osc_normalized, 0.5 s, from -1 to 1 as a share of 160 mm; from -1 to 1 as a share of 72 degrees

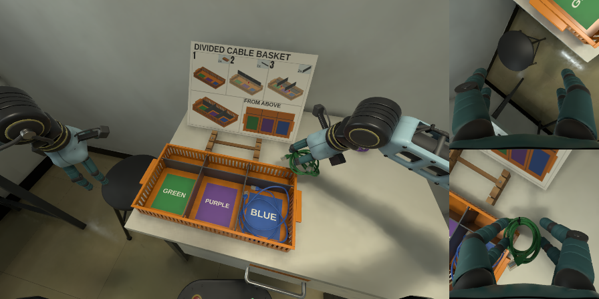R 460 -227 886, 40 12 -91, 30 -95 1, 48, tips 19 -32 131, 19 32 131, -19 31 131, -19 -32 131. L 420 340 912, 30 9 -95, -88 -35 -31, 112, tips 19 66 131, 19 -66 131, -19 -67 131, -19 66 131. Base. Head 0 52. Camera 128 0 1325, 62 0 -79, 0 -100 0

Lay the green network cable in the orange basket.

[-0.109, 0.742, 0.002, 0.007, -0.001, 0.241, 0.15, 0.000, 0.000, 0.000, 0.000, 0.000, 0.000, 0.000, 0.000, 0.000, 0.000, 0.000, 0.000, 0.002, 0.000, -0.001, 0.000, 0.000, 0.000, -1.00, 0.000, 0.000, 0.000, 0.000, 0.000, 0.000, 0.000, 0.000, 0.000, 0.000, 0.000, 0.000, 0.000, 0.000, 0.000, 0.000, 0.000]
